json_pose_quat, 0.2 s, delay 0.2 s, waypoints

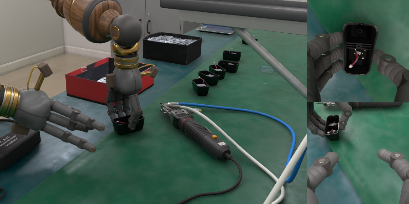R 665 -100 104, 41 80 -44, 89 -46 0, 56, tips 0 -38 145, 23 100 131, 0 36 147, -23 101 131. L 668 71 36, 0 0 -100, 90 -44 0, 38, tips 0 29 145, 23 -27 147, 0 -27 147, -23 -27 147. Camera 1151 -625 447, -46 80 -39, 86 51 3
{"right": {"position": [0.665, -0.100, 0.104], "rotation": [0.275, -0.723, -0.443, -0.453], "gripper": 0.056, "thumb": [0.000, -0.038, 0.145], "index": [0.023, 0.100, 0.131], "middle": [0.000, 0.036, 0.147], "ring": [-0.023, 0.101, 0.131]}, "left": {"position": [0.668, 0.071, 0.036], "rotation": [0.002, -0.850, -0.527, 0.000], "gripper": 0.038, "thumb": [0.000, 0.029, 0.145], "index": [0.023, -0.027, 0.147], "middle": [0.000, -0.027, 0.147], "ring": [-0.023, -0.027, 0.147]}}

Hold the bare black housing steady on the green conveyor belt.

{"right": {"index": [0.023, 0.103, 0.129], "middle": [0.000, 0.036, 0.146], "ring": [-0.023, 0.103, 0.129]}, "left": {"rotation": [0.002, -0.850, -0.527, -0.001], "gripper": 0.064, "thumb": [0.000, 0.050, 0.149], "index": [0.023, -0.058, 0.148], "middle": [0.000, -0.046, 0.150], "ring": [-0.023, -0.062, 0.148]}}
